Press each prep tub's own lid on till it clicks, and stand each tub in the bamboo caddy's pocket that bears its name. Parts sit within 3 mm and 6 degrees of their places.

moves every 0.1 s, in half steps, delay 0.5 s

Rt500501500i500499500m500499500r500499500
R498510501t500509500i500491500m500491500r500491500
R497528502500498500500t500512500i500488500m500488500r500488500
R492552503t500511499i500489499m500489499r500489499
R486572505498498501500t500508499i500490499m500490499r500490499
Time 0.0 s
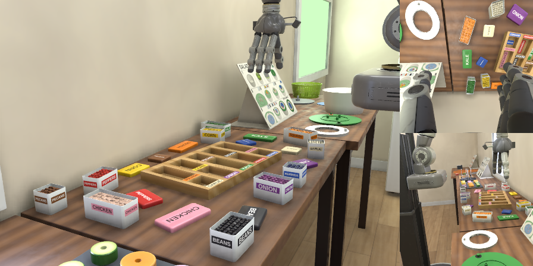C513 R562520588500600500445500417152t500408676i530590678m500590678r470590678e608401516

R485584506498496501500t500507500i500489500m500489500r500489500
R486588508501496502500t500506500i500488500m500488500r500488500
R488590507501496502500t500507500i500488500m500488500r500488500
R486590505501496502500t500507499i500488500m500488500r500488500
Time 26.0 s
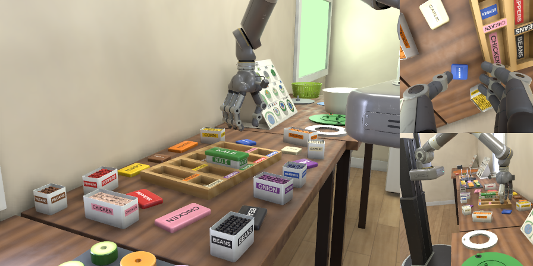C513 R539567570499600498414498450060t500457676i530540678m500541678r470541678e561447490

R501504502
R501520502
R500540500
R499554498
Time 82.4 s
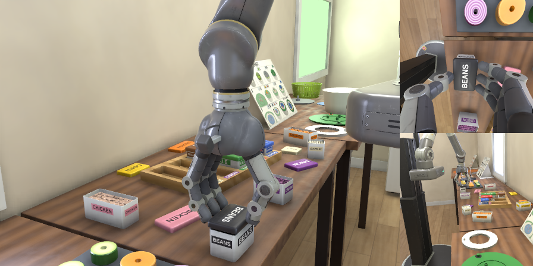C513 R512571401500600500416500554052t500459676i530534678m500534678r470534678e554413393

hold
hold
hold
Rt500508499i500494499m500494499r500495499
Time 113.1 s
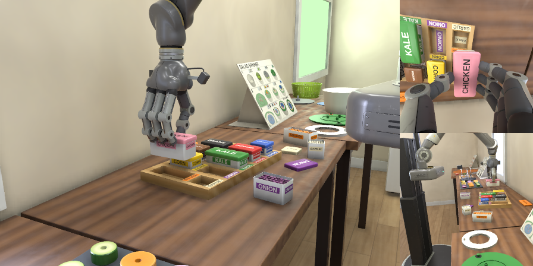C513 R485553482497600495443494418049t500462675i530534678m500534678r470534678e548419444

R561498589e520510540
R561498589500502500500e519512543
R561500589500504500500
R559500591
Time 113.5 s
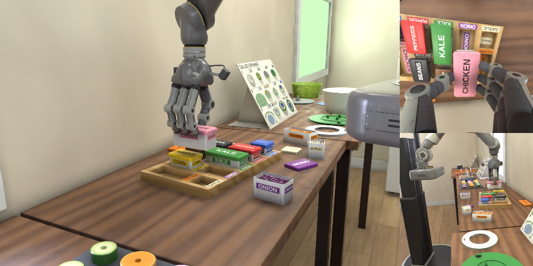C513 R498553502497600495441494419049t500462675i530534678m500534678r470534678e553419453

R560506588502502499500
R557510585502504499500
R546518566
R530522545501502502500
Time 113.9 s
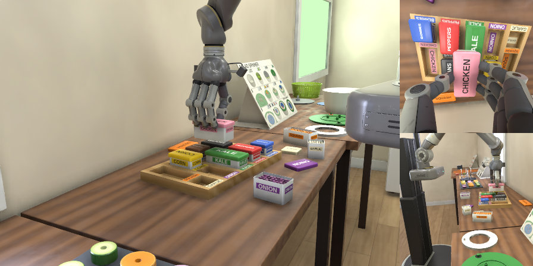C513 R510553520497600495440495420049t500462675i530534678m500534678r470534678e557421460

R514514519
hold
hold
hold
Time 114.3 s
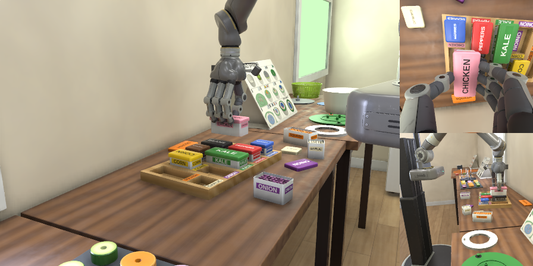C513 R523555539497600496438495422049t500462675i530534678m500534678r470534678e561426471

R500500500
hold
hold
hold
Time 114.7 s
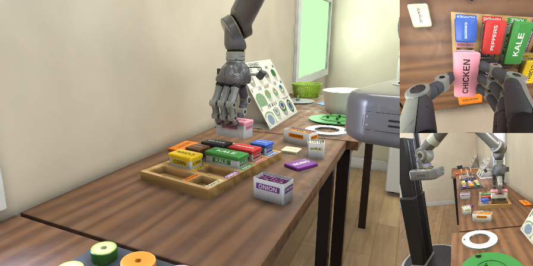C513 R526557543497600496437495422049t500462675i530534678m500534678r470534678e562428475

R497520500
R498542501
R498546501e485526516
R501540502e487522512
R502532499
R502528499t500532489i500482495m500482495r500482495
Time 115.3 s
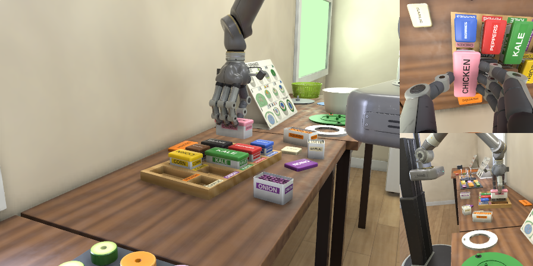C513 R526558543497600496437495422049t500462675i530534678m500534678r470534678e562428475

R500516500t500511498i500494499m500494499r500494499
Rt500499500i500501500m500501500r500501500
Rt500498500i500502500m500502500r500502500
Rt500498500i500503500m500503500r500503500
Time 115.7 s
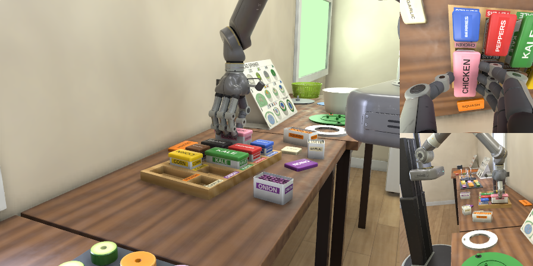C513 R525568543497600496437495422049t500462675i530534678m500534678r470534678e559434479

hold
hold
R498500497i500503500m500502500r500502500
Rt500502499m500503500
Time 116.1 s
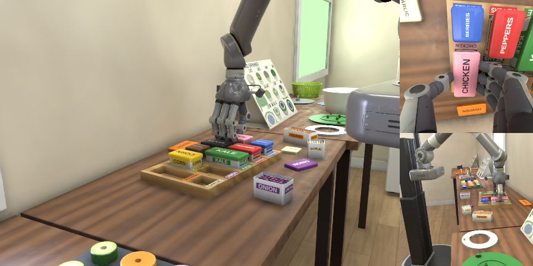C513 R525571543497600496437495422052t500459675i530535678m500535678r470535678e559435480

Rr500503500
Rt500501500i500503501
Rt500501500i500504501m500503501
R499498498
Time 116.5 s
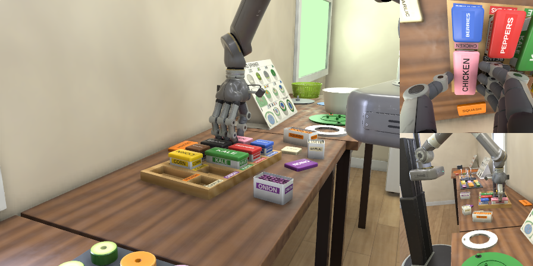C513 R525571543497600496437495422054t500458675i530536678m500536678r470536678e559435480

R500494500m500503501
R498484501
R491474504500498500500t500496500i500508500m500507500r500504500
R470474517500496500500t500487501i500513500m500513500r500513501
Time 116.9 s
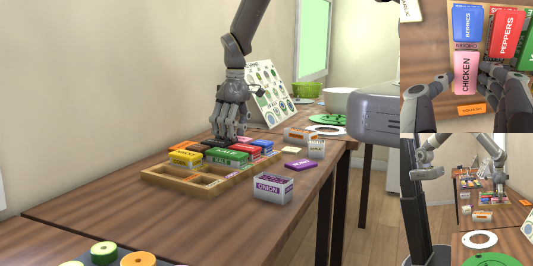C513 R526571543497600496437495422054t500459675i530536678m500537677r470537678e559435479

R445482530502494499500t500479501i500520500m500520500r500520501
R427494539500492497500t500474501i500524500m500524500r500525500
R419500542502490499500t500477500i500520499m500520499r500521499
R419500542502490499500i500512499
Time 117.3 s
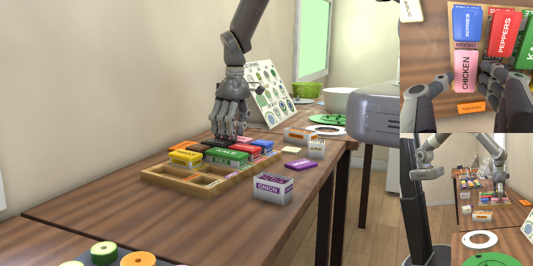C513 R525568544497600496437495422056t500460675i530539678m500539678r470539678e559435479

R419500542502490499500
R421506541503490500500i500502500r500502500
R425512540504492499500
R442516533503494500500
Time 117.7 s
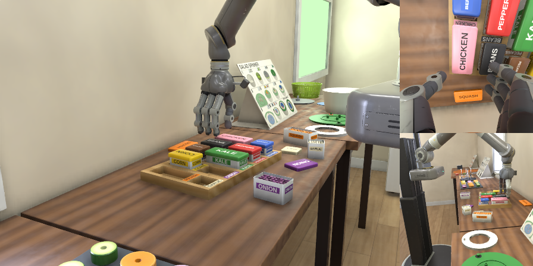C513 R510565552498600496443496418107t500435676i530566679m500565679r470565679e553443482

R461518521504496502500
R480510510
R492500503501498502500
hold
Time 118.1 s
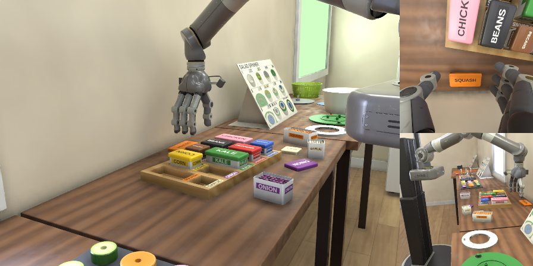C513 R492566561500600497448498414119t500428676i530571678m500570678r470571678e545462487

hold
R500500500
hold
R500510500
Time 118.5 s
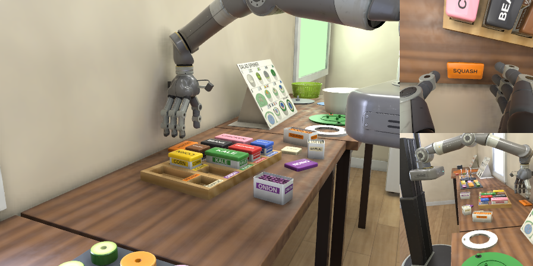C513 R487568563499600498451498413120t500427676i530571678m500570678r470571678e543471488

R500532500
R503550500500502500500
R502556503
R501550502
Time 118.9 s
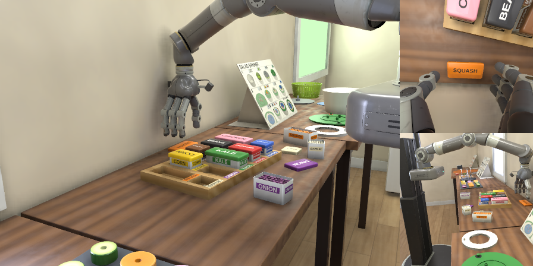C513 R487569563499600498451498413120t500427676i530571678m500570678r470571678e543471488

R500538500
R500524500t500510500i500491500m500491500r500491500
R500512500t500514500i500488500m500487500r500488500
Rt500513500i500488500m500488500r500488500
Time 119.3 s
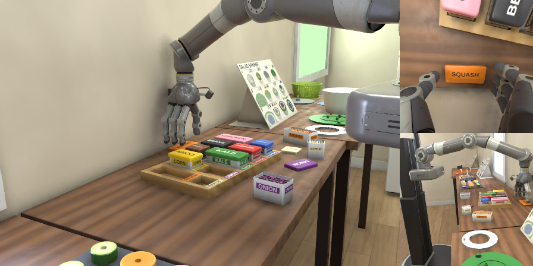C513 R487578563499600498450498413120t500427676i530571678m500570678r470571678e543477489

R498510497t500501500i500501500m500499500r500500501
Rt500504501i500502501m500498501r500500501
hold
Rt500507501i500499500m500495500r500497500
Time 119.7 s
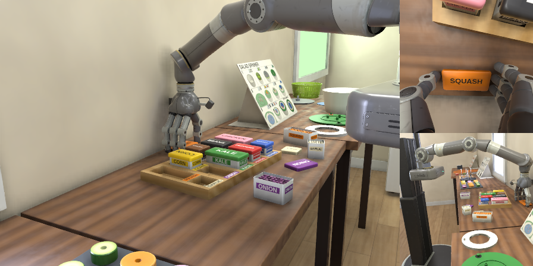C513 R487583564499600499450499414112t500430675i530565678m500565678r470566678e543480490

R498500497m500495500r500496500
R499484496
R503458498500502500500
R513428501500506500500e502444489
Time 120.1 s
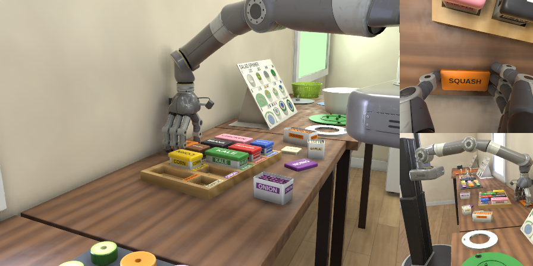C513 R487583564499600499450499414113t500429675i530564678m500565678r470566678e543481490

R530418503500514500500
R547426503500526500500
R561446505500534500500
R564468505499534498500
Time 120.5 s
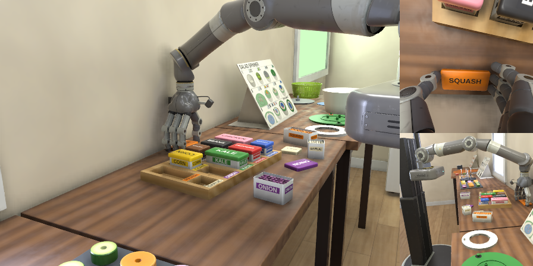C513 R487579563499600499449499414111t500430675i530563678m500565678r470565678e543476489

R562486504497534500500
R562496504500536500500
R565498504499536498500
R565498504499534498500
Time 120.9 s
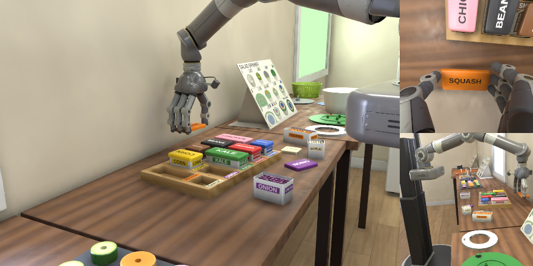C513 R497563564499600500435499424112t500430675i530563678m500565678r470565678e547459486

R564500505500534500500
R562500504500536500500
R564500503499536498500
R562500504499534498500e508484494
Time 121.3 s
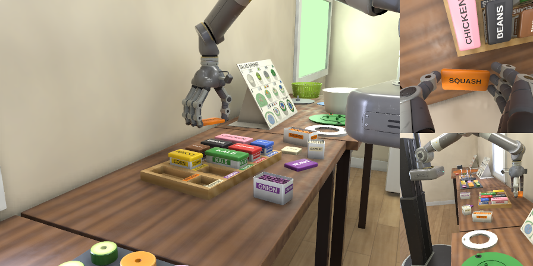C513 R511562565499600499417498445111t500430675i530563678m500565678r470565678e552451485

R562500504500534497500
R562500504500536497500
R564498503500536500500
R566498506500534500500
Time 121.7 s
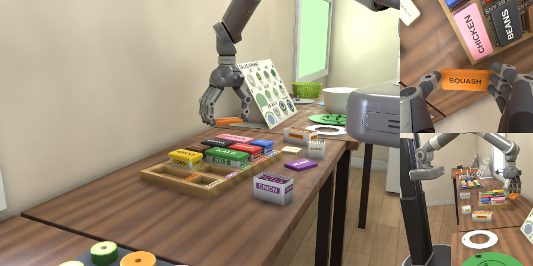C513 R525562566498600499405498470111t500430675i530563678m500565678r470565678e556445485

R565500504499534498500
R564500505499536498500
R562500504500536500500
R562500504502534499500
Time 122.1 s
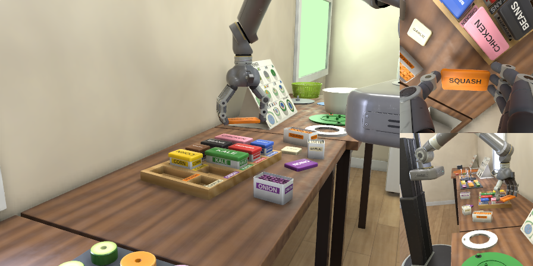C513 R539562567499600500400499497111t500430675i530563678m500565678r470565678e558441484

R564500503502534499500
R562500504500536500500
R565500504499536498500
R565498504499534498500
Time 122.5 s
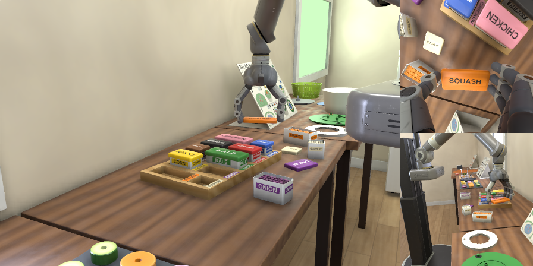C513 R554562568499600500403499525111t500430675i530563678m500565678r470565678e562439485

R562502504500534500500
R562508504500536500500e510508510
R552516504500530500500e504514512
R540522503500522500500
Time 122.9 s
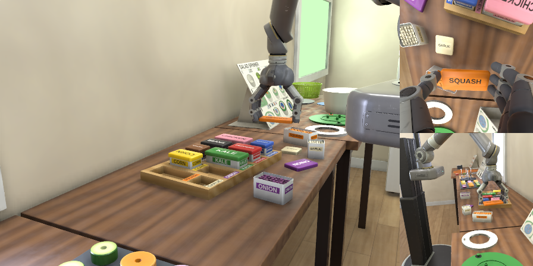C513 R568562569500600500414500550111t500430675i530563678m500565678r470565678e565438486

R526520501499514498500
R513510501
hold
hold
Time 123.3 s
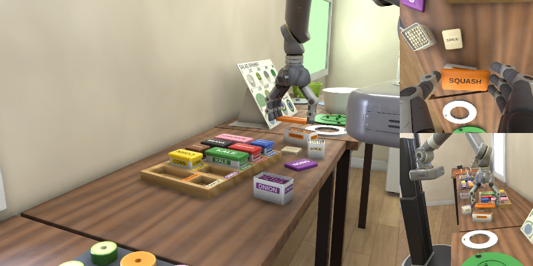C513 R581563570500600500429500571111t500430675i530563678m500565678r470565678e568440488

hold
hold
R498514501501502502500
R498528501
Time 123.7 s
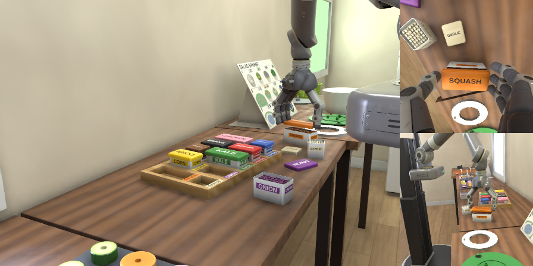C513 R585566570500600499434501575111t500430675i530563678m500565678r470565678e569442490

R500530500
R497524500
R499518498503500500500
R500512500504500502500
hold
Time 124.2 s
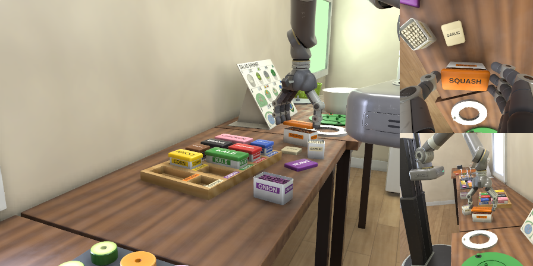C513 R584568570500600500435500576112t500430675i530563678m500565678r470565678e569443491

hold
hold
Rt500511501i500497500m500493501r500495500
Rt500525501i500489501m500485501r500488501
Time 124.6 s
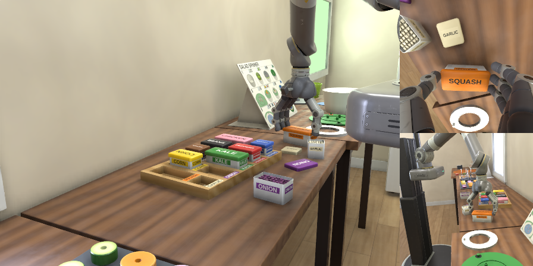C513 R584573570499600501435499576112t500430675i530563678m500565678r470565678e569444492

Rt500542497i500481500m500477500r500479500
R499504498t500550494i500479499m500472499r500474499
R499508498t500548494i500485499m500470499r500473499
R499522498t500550492i500489498m500466498r500468498
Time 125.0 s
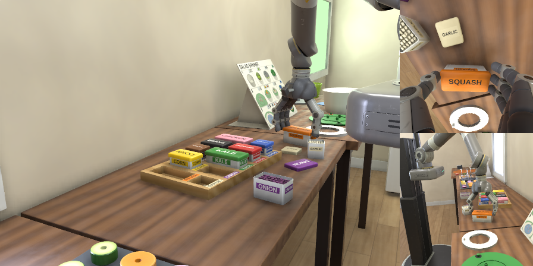C513 R584573570499600502435498576112t500430675i530563678m500565677r470565678e569444492

R497536500t500549492i500494499m500465498
R497534500t500549492m500467499r500469499
R497532500
hold
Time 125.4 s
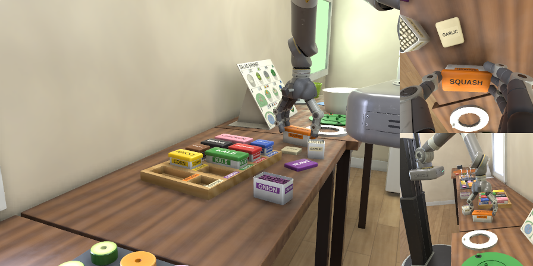C513 R584573570499600502435498576109t500434676i530541677m500566677r470566678e569444492

hold
R496518501
R496502501
R492480499
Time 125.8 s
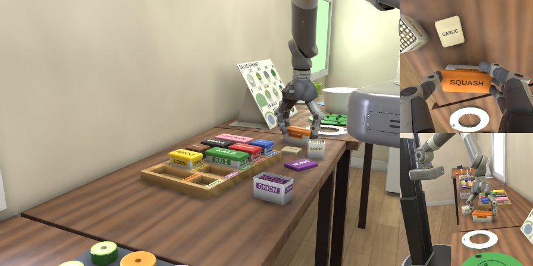C513 R585574570499600503434497576108t500436675i530535676m500567677r470567677e569445493

R490456493
R479430481500498500500
R465420469
R444430454500498500500e473448443
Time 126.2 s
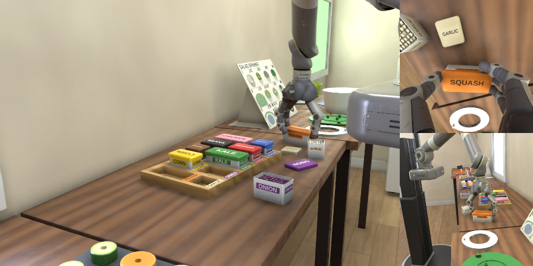C513 R584574570499600503435497576109t500436675i530535676m500568677r470568677e569444492

R431450444497496500500e466456440
R423470435497496500500e466464443
R423484435499496498500
R420494435500496500500
